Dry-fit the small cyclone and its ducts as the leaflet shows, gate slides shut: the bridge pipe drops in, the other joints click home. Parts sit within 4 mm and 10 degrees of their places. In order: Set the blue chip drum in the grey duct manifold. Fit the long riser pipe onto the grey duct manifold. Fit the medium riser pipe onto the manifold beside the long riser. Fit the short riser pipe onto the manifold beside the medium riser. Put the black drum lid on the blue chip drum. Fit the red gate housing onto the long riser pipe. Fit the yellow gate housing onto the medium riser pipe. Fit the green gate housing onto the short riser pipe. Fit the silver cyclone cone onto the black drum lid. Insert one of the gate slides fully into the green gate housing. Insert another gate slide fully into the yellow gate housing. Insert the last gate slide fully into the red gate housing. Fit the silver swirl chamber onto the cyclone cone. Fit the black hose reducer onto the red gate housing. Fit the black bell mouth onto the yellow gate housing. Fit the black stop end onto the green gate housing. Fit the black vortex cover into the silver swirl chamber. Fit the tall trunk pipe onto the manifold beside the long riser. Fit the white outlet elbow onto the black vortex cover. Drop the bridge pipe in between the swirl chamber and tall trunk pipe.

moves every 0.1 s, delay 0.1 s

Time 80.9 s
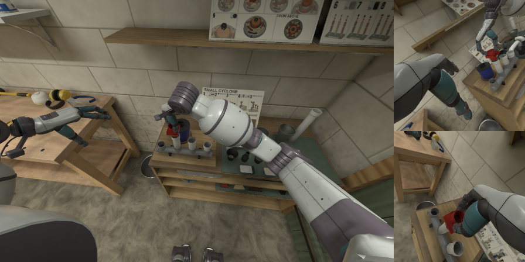C549 R470619361500600501448500585038t521529653i531588655m506587654e584613307 L391605343525591534447542427119t521514652i530370654m506370654e361624211

R502508500
R500510500
R500511500
R500513500
R500513500
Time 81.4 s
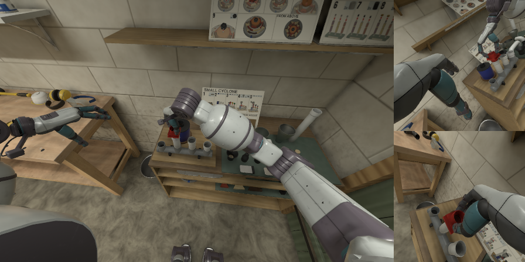C549 R470625361499600501448498585038t521529653i531588655m506587654e586616304 L391605343525591534447542427119t521514652i530370654m506370654e361624211

R500514500
R500516500t503531491i498477493
R500516500t503533490m501490498
Rt504535489i499476493
Rm501489497
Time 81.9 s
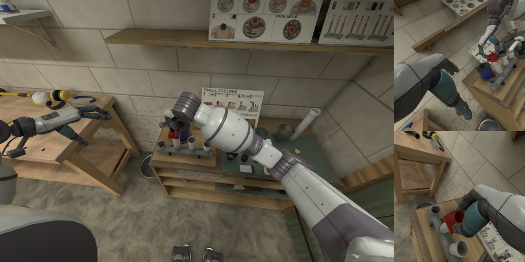C549 R470627362498600502448497585037t521529652i529588654m505587653e586617304 L391605344524591534447542427119t521514652i530370654m506370654e360624212

hold
R500514501
R500509501
R500504501
R500500501
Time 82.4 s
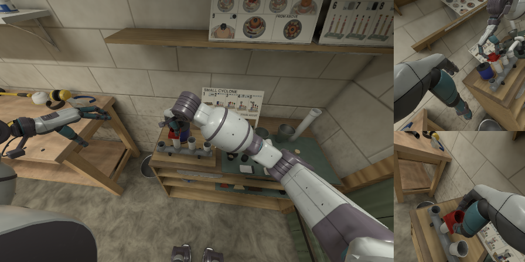C549 R470627362498600501448498585037t521529652i530588654m506586653e586617304 L391605343524591534447542427119t521514652i530370654m506370654e360624211

R500496500
R500496500
hold
Rt504534490i499477494m500490497
Rt503533490i499478494m500491497
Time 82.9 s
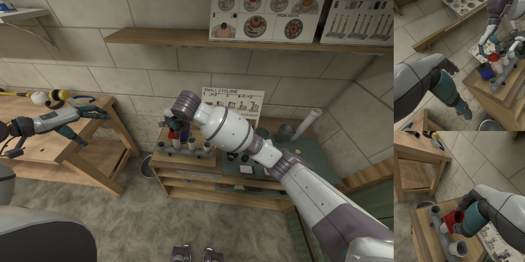C549 R470626361499600501448498585038t521529653i530588654m506586654e586617303 L391604343525591534447542427119t521514652i530370654m506370654e361623210

Rt502525494i499483496m500493498
R500498500t501508499i500494499m501497500
R500499500t500499500i500500499m501500500
R500501500i500501500m500501500
R500502500t500500499m500501499
Ri500501500m500501499
Rt500499500i500503500m500503500
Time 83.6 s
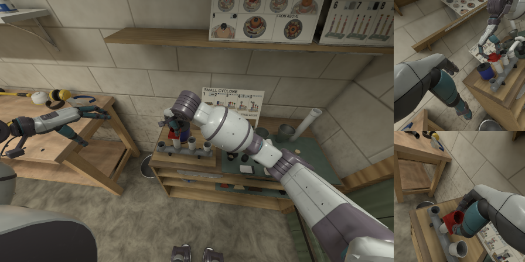C549 R470626362498600502448498585043t521526653i530590655m506588654e586617304 L391604343525591534447542427119t521514652i530370654m506370654e361624211

Rt500494500i500507500m500507500
R500500500t500496500i500504500m500504500
R500490499t500495500i500505500m500505500
R503479499t500494501i500506500m500506501e502490509
R517475498500504500500t500495501i500504500e511489505
R534481497499508500500e522493497
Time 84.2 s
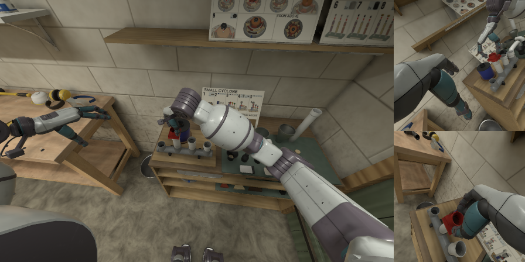C549 R470622361498600502448498585057t521519653i530598655m506596654e586615305 L391604343525591534447542427119t521514652i530370654m506370654e361623211

R547494495499511500500
R554508495499512500500
R556515495500512499500
R555515494500513499500
R555515494499513499500e540502468
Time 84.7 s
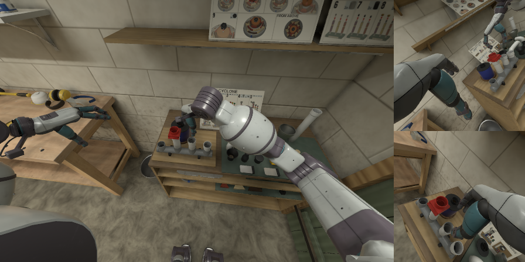C549 R493620359498600501464498593063t521516654i530600655m506599655e602615296 L391604343525591534447542427119t521514652i530370654m506370654e360624210

R555516494499513499500e539500467
R556515495500513499500e538498466
R555517495499513499500e536499465
R555515495499512499500e535496465
R555515495500512499500e534494464
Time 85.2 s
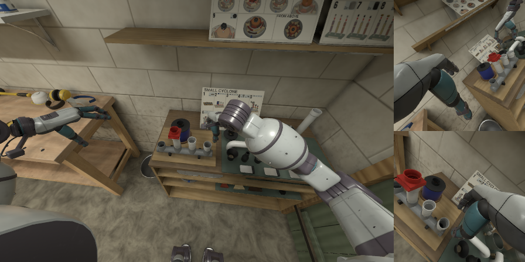C549 R522628356499600501487499599063t521516654i530600655m506599655e622616279 L391605343525591534447542427119t521514652i530370654m506370654e361624211

R555515494500513499500e533493463
R555515494500513500500e531491464
R555515495500513500500e529489464
R555515495499513499500e527487465
R555514495500512499500e525485466
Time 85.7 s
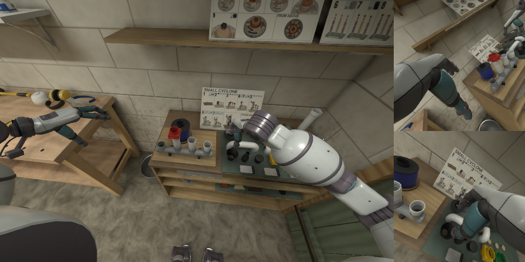C549 R551636353499600501510499599063t521516654i530600655m506599655e639611259 L391604343525591534447542427119t521514652i530370654m506370654e361623210

R555515494500512499500e524483466
R555516494500513499500e523483467
R556513495500513499500
R555516494499513500500
R555515494500513500500
